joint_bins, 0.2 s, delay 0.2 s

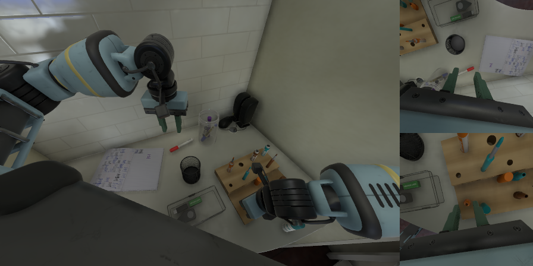R joints 119 31 -120 132 -122 60 -115, 361 -87 74, 18 18 -97, 70 -72 -1, 30. L joints 118 48 -79 117 -83 100 84, 436 207 264, 0 0 -100, -25 97 0, 36. Torso joints 416. Base. Head 19 48. Camera 183 25 571, 63 22 -74, 32 -95 0

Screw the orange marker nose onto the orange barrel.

128 127 128 128 128 129 129 70 129 129 127 129 127 127 209 84 128 128 128 128 128 128
